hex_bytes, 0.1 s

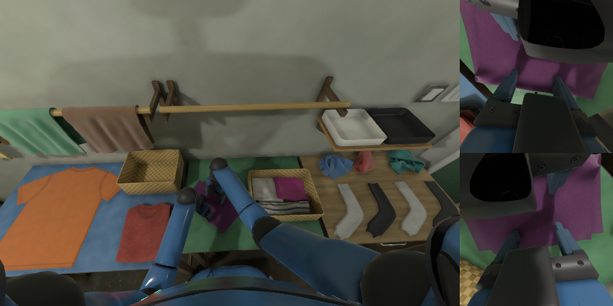R -75 828 377, -13 98 -16, -78 0 62, 75. L -123 828 311, 14 98 16, 78 -1 -62, 74. Base. Head -3 52. Camera 1626, 0 78 62, 100 0 0

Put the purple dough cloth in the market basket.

80280480880080080034980280480D800800800358800800800800800
